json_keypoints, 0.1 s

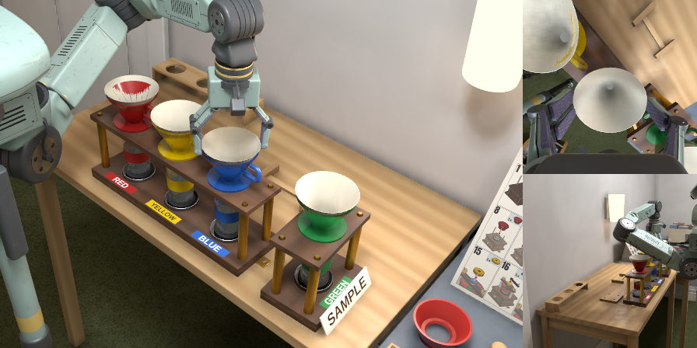R 481 -279 239, 0 0 -100, 74 -67 0, 106. Base. Camera -206 -883 906, 62 48 -62, 65 -76 6
{"arm": {"points": [481.2, -279.2, 359.0, 433.7, -236.8, 239.3, 527.7, -321.3, 238.7]}, "base": [0.0, 0.0, 0.000]}

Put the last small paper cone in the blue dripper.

{"arm": {"points": [481.3, -279.1, 359.1, 430.0, -233.2, 239.4, 531.6, -324.5, 238.8]}, "base": [0.0, -0.1, 0.000]}
